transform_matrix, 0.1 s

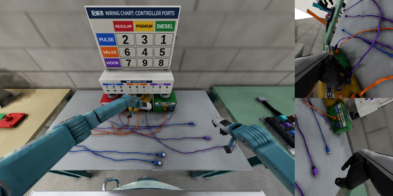R 380 -405 138, 13 -41 -90, 95 30 0, 15, tips 15 25 124, 15 68 125, 7 43 74. L 574 11 64, 41 3 -91, -8 100 0, 3, tips 14 -33 125, 16 -57 127, 7 -45 62. Base. Head 0 46. Camera 119 0 664, 70 0 -72, 0 -100 0
right matrix: -0.269 0.955 0.128 0.380 0.864 0.298 -0.407 -0.405 -0.426 0.002 -0.905 0.138; gripper: 0.015; thumb: 0.015 0.025 0.124; index: 0.015 0.068 0.125; middle: 0.007 0.043 0.074
left matrix: -0.910 -0.082 0.406 0.574 -0.075 0.997 0.033 0.011 -0.408 -0.001 -0.913 0.064; gripper: 0.003; thumb: 0.014 -0.033 0.125; index: 0.016 -0.057 0.127; middle: 0.007 -0.045 0.062
base: 0.000 0.000 0.000
head: 0.000 0.803

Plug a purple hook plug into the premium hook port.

right matrix: -0.269 0.955 0.128 0.381 0.864 0.298 -0.407 -0.405 -0.426 0.001 -0.905 0.138; thumb: 0.015 0.026 0.125; index: 0.015 0.069 0.126
left matrix: -0.910 -0.082 0.407 0.574 -0.075 0.997 0.034 0.012 -0.409 0.000 -0.913 0.064; gripper: 0.000; thumb: 0.017 -0.057 0.116; index: 0.020 -0.033 0.117
